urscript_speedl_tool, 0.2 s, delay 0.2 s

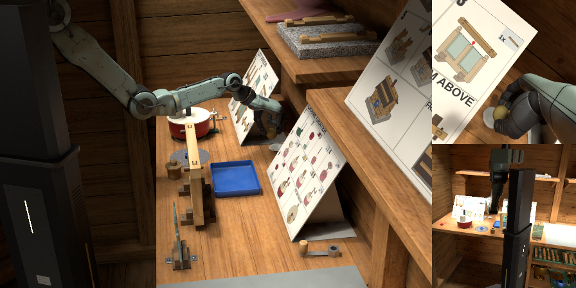R 173 865 1847, 14 99 3, 98 -14 12, 32, tips 19 28 149, 31 77 150, 8 79 150, -13 51 67. Base. Camera 954, -2 44 90, 100 4 0

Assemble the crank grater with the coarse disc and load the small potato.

speedl(in_tool([0.058, -0.239, -0.106, 0.39, 0.08, -0.66]), a=5)
rq_move(218)
set_thumb([0.000, 0.000, 0.000])
set_index([0.000, 0.000, 0.000])
set_middle([0.000, 0.000, 0.000])
set_ring([0.000, 0.000, 0.000])
set_base([0.000, 0.000, 0.00])
